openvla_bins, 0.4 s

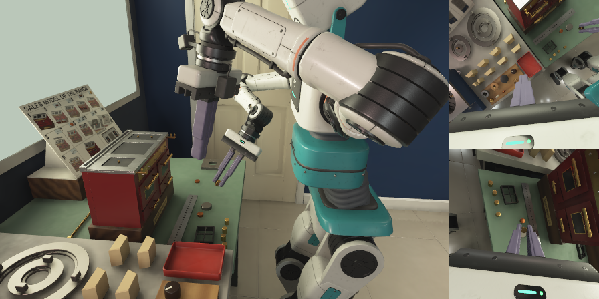R -19 105 984, -54 84 5, -81 -53 24, 15. L -51 4 587, -19 90 40, 59 -22 78, 0. Base. Camera 592, -1 -92 -38

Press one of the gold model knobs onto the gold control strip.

87 96 92 160 67 214 0 128 128 128 128 128 128 0 128 128 128
